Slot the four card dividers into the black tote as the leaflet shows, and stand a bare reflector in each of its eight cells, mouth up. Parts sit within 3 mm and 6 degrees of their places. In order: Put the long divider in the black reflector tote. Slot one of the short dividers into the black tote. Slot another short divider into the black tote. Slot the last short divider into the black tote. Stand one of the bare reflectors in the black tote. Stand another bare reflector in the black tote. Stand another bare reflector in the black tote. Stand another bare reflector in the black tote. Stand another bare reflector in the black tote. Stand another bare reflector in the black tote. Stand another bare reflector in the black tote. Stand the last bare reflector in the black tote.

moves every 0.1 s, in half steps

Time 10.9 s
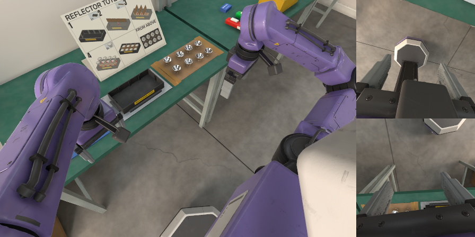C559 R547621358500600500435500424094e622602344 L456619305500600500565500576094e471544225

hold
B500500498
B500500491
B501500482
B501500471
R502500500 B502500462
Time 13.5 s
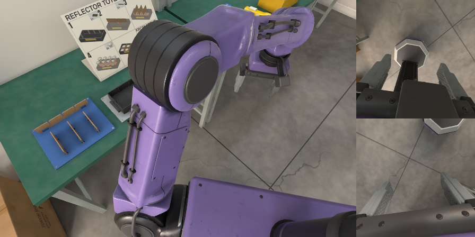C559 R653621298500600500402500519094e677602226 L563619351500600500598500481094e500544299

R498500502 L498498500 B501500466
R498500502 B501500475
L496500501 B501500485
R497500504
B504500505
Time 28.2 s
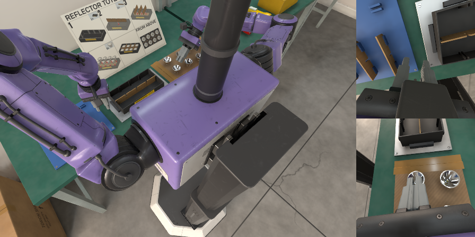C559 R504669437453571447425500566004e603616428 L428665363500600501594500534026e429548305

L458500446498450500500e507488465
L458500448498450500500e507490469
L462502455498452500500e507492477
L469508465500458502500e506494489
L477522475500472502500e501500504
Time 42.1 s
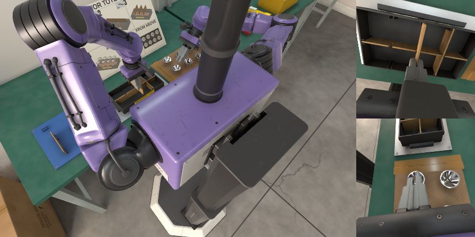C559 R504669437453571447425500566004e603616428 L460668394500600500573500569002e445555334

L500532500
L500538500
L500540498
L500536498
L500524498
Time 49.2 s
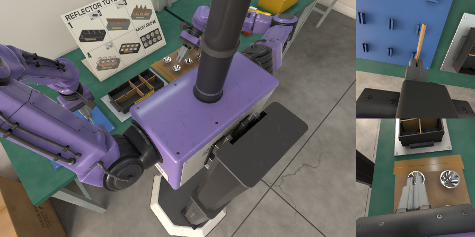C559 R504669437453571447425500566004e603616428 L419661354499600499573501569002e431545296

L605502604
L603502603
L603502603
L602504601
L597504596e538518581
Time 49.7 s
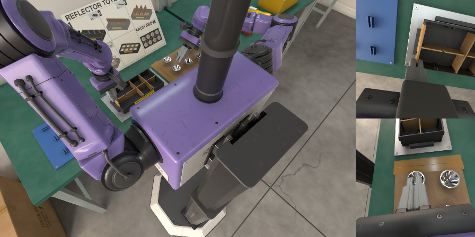C559 R504669437453571447425500566004e603616428 L440662375499600499573501569002e440546315

L581512580
L556522557
L530528531
hold
hold
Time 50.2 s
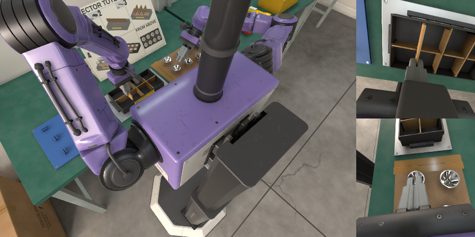C559 R504669437453571447425500566004e603616428 L449665384500600500573500569002e444550326

hold
hold
L500506500
L500514500
L500522500
L498526500
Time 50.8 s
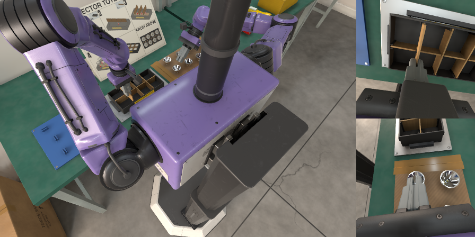C559 R504669437453571447425500566004e603616428 L449667384500600500573500569002e444550328

L498532500
L500536500
L500538500
L500536500
L500526498
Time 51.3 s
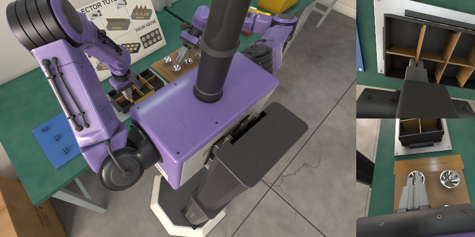C559 R504669437453571447425500566004e603616428 L449674384500600500573500569002e445554332

hold
hold
hold
hold
R495506495
R490514488
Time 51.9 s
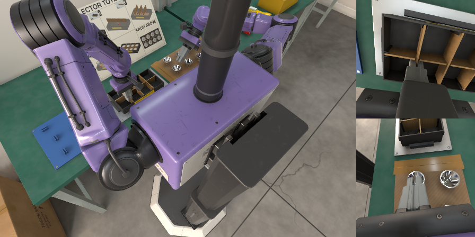C559 R504669437453571447425500567004e603616428 L449676384500600500573500569002e445554333

R486524481
R482528478
R482528478
R484524480
R488516487
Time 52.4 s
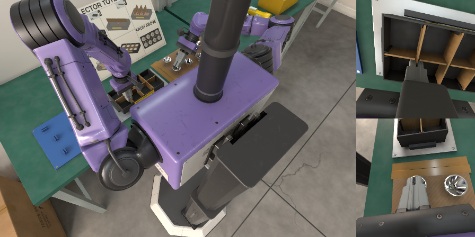C559 R500674433453571447425500566004e601617429 L449676384500600500573500569002e445554333

hold
R498502498
hold
hold
hold
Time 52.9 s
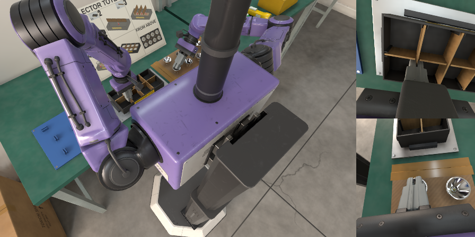C559 R500675432453571447425500566004e601618429 L449676384500600500573500569002e445554333

R500500500500500500510 L500502498500500500524
hold
L500502500
hold
R500490500 L500492500
R500474500 L500478500
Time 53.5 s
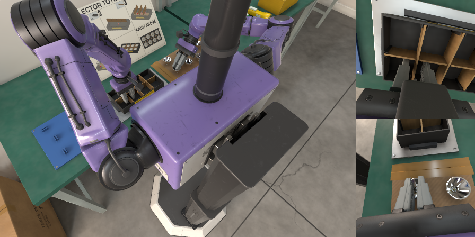C559 R500675432453571447425500566012e601618429 L449676384500600500573500569026e445554333

R495448495 L498454498
R486422487 L493432494
R468416467 L479422485500500500511e482466437
R444432443 L457426473
R421460420e456518524 L431442457500500500524
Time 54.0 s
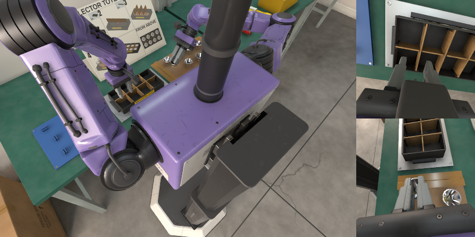C559 R497663430453571448425500567012e601615430 L448665383500600500573500569037e443549323

R405482407e439528530 L408462442
R398494399e428532532 L393476433498500500514
R395498396e413530533 L388482428
R395498394e404528531 L387482425498500500513
R395498396e394528527 L387482425
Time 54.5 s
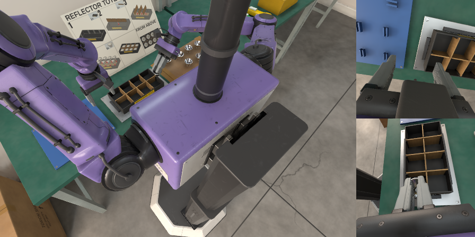C559 R476660408454571447425500566012e585621437 L426657369500600500573500569076e433546307

R395498396e387526521 L389482426500500500513
R395500396e380520516 L390484428
R395500396e376520507 L403486437500500502504
R397500397e373512500 L422490451
R407508407e382516490 L449492469
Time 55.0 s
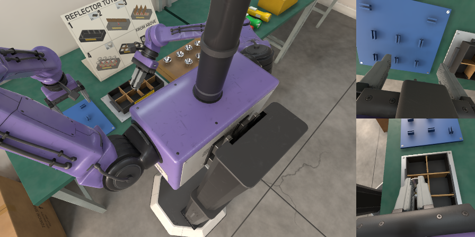C559 R454659387454571447425500566012e561625439 L406654356501600501573499569093e426548292

R424526425
R449546449 L491498494
R473562474
R490566490e492534488
R498560500e504532491
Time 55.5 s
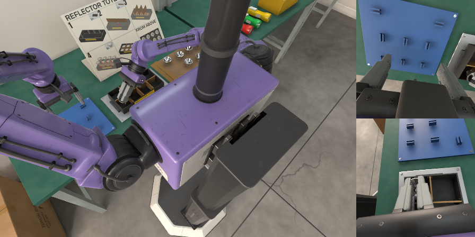C559 R444668376453571447425500566012e547630437 L402654354500600500573500569093e426549290

R500542500e506526493
R500524500
hold
hold
hold
hold
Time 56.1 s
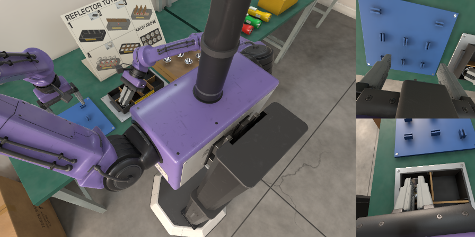C559 R444673376453571447425500566012e548633436 L403654354500600500573500569093e426549290

R502502500500500500494
hold
hold
hold
R500496500
R500482500
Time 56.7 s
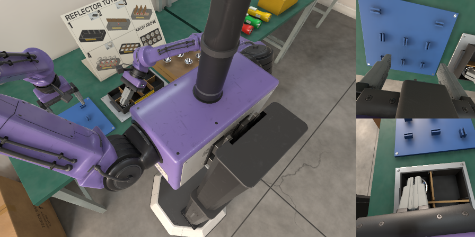C559 R444673376453571447425500566002e548633436 L403654354500600500573500569093e426549290

R501466504
R516452524
R531450547e542474515
R551462580e572480515
R565480599e590486511
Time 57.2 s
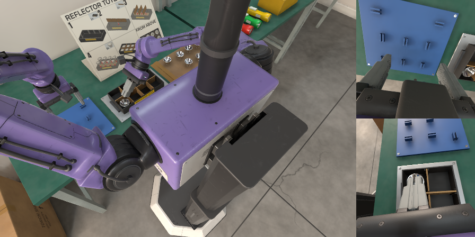C559 R448665382453571447425500567002e553629438 L402654353500600500573500569093e426549290

R574494614e599488506
R578500618e596486502
R578502618e593486497
R578502618e585484493
R578504618e578484490
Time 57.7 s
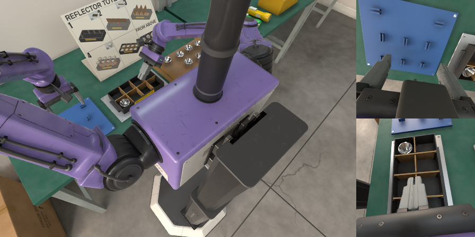C559 R463665406453571447425500567002e573626439 L403654354500600500573500569093e426549290

R577502620e566484489
R577504620e560484488
R577502620e551484488
R578504618e543488489
R578502618
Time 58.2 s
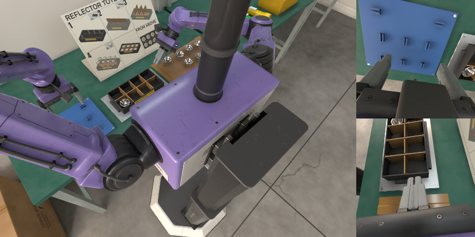C559 R478665430453571447425500567002e585622436 L403654354500600500573500569093e426549290

R576504616
R571504609
R554514583
R536524554
R517524526
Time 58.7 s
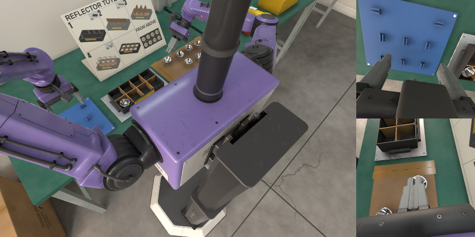C559 R491667450453571447425500567002e589620435 L403654354500600500573500569093e426549290

hold
hold
hold
hold
R495506495
R488514489
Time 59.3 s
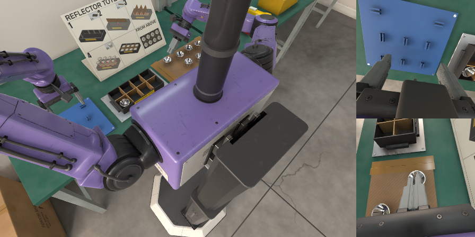C559 R492669451453571447425500566002e588621435 L403654354500600500573500569093e426549290

R481522482
R478528477e492520498
R480528477e492520498
R482524480
R488514489
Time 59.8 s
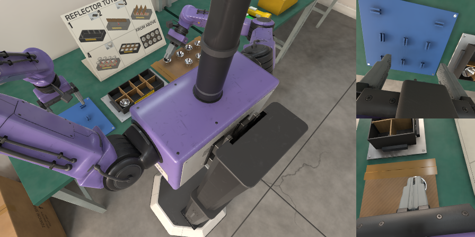C559 R488674447453571447425500566002e587624435 L403654354500600500573500569093e426549290

hold
R498502498
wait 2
R500500500
R500500500500500500512
hold
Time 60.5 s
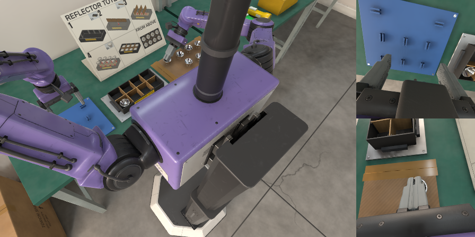C559 R488675447453571447425500566010e586624436 L403654354500600500573500569093e426549290

hold
hold
R500490500
R500472500
R495446495
R489420485
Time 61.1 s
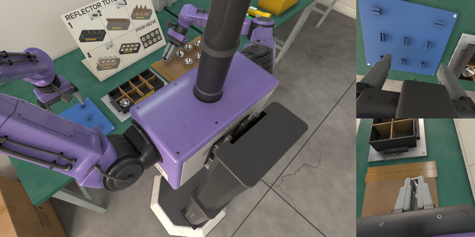C559 R487673447453571447425500566012e587623436 L403654354500600500573500569093e426549290

R470418465
R447434440e482490508
R424460415e465504511
R409482399e450516512
R402494392e438516514
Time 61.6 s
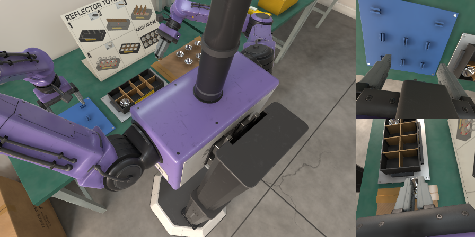C559 R477660434453571447425500566012e582621438 L403654354500600500573500569093e426549290

R400498389e432516512
R400498389e424516511
R400498389e414514509
R401500387e407512505
R400500389e402510500
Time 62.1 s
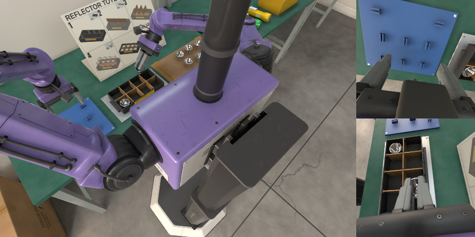C559 R456659412453571447425500566012e566624440 L403654354500600500573500569093e426549290

R400500389e395508494
R402500390e392508488
R411510400e401508484
R427524417e419516479
R450546445
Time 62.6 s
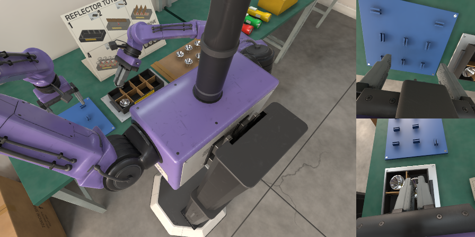C559 R438660390454571447425500566012e545626437 L402654353500600500573500569093e426549290

R474560470
R490566490
R496560499e500530490
R500544500e504524493
R500526500
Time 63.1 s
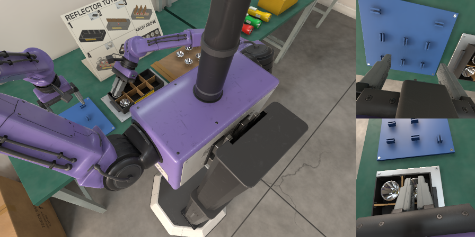C559 R434672386453571447425500566012e542631435 L403654354500600500573500569093e426549290

hold
hold
hold
R500500500500500500494
hold
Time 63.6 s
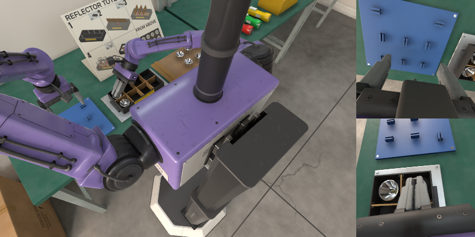C559 R434673386453571447425500566003e542632434 L403654354500600500573500569093e426549290

R500500500
hold
R500490500
R502474500
R514456511
R537448528e541476519
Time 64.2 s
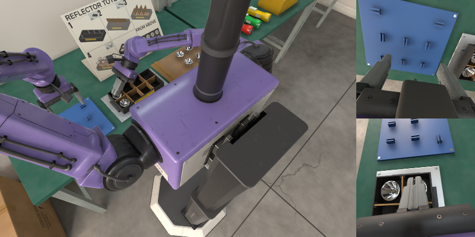C559 R434670387453571447425500566002e542630435 L402654354500600500573500569093e426549290

R567456549e573480523
R594472567e600488521
R610488578e619490517
R617498584e625490508
R619502586e625486499
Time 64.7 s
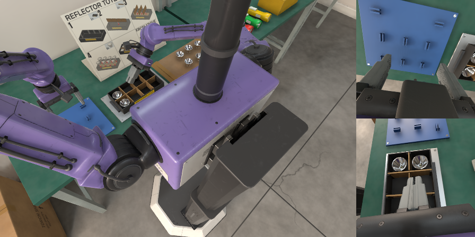C559 R452664400452571448426499567002e561627439 L403654354500600500573500569093e426549290

R619504586e624484491
R619502586e617478486
R619502586e608476480
R619502586e606474473
R621504586
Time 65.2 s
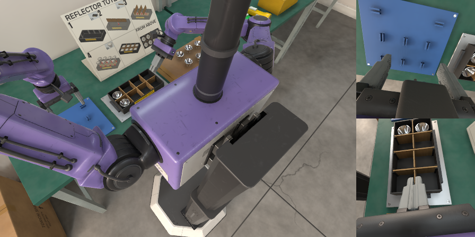C559 R476665418452571448426499567002e585623436 L403654354500600500573500569093e426549290

R621504586
R621502586
R619502586
R619502586
R619502586
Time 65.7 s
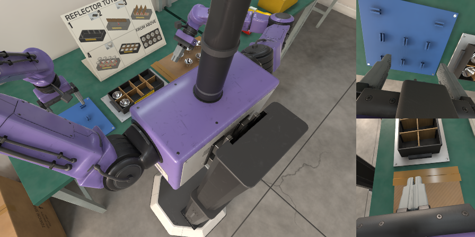C559 R500665435453571448425500567002e602615430 L403654354500600500573500569093e426549290

R617502584
R599508572
R571520552
R541526529
R518520514
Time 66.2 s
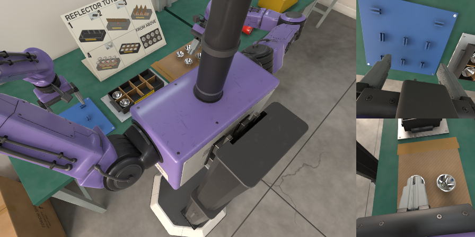C559 R518667449453571447425500566002e608612425 L403654354500600500573500569093e426549290

hold
R502502500500500500500
hold
hold
R495508495
